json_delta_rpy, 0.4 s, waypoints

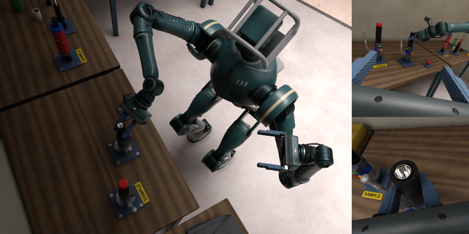R 605 -82 199, 81 12 -58, 14 -99 0, 32. L 289 302 303, 67 -74 -7, -74 -67 0, 110. Base. Camera 830 344 1227, -37 -30 -88, -76 64 10

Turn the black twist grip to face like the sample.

{"right": {"position": {"x": -0.3, "y": 0.2, "z": 3.8}, "rotation": {"roll": 0.1, "pitch": 0.2, "yaw": 6.7}, "grip": 0.00}, "left": {"position": {"x": 0.0, "y": -0.3, "z": 0.2}}, "base": {"forward": 0.0, "left": -0.9, "turn_left": 0.0}}
